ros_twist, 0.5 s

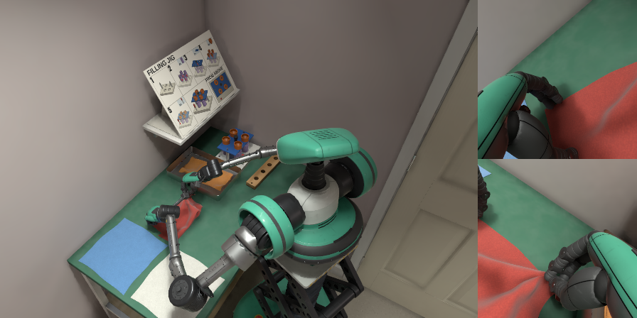R 537 206 51, -1 17 -98, 91 41 6, 0, tips 16 49 120, 24 53 124, 5 53 124, -10 43 56, -22 42 51. L 493 370 23, 3 -6 -100, -97 -26 -1, 62, tips 15 -8 124, 23 -85 126, 7 -85 125, -10 -40 66, -21 -39 60. Base. Camera -395 659 1273, 56 -44 -70, -61 -79 1

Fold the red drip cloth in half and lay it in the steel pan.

right_twist: {linear: {x: 0.000, y: 0.000, z: 0.000}, angular: {x: 0.00, y: 0.00, z: 0.00}}
right_gripper: {position: 0.000}
right_thumb: {thumb_x: 0.000, thumb_y: 0.000, thumb_z: 0.000}
right_index: {index_x: 0.000, index_y: 0.000, index_z: 0.000}
right_middle: {middle_x: 0.000, middle_y: 0.000, middle_z: 0.000}
right_ring: {ring_x: 0.000, ring_y: 0.000, ring_z: 0.000}
right_little: {little_x: 0.000, little_y: 0.000, little_z: 0.000}
left_twist: {linear: {x: 0.000, y: -0.001, z: -0.020}, angular: {x: 0.00, y: 0.00, z: 0.00}}
left_gripper: {position: 0.061}
left_thumb: {thumb_x: 0.002, thumb_y: -0.001, thumb_z: 0.000}
left_index: {index_x: 0.000, index_y: 0.000, index_z: 0.000}
left_middle: {middle_x: 0.000, middle_y: 0.000, middle_z: 0.000}
left_ring: {ring_x: 0.000, ring_y: 0.000, ring_z: 0.000}
left_little: {little_x: 0.000, little_y: 0.000, little_z: 0.000}
cmd_vel: {linear: {x: 0.000, y: 0.000}, angular: {z: 0.000}}
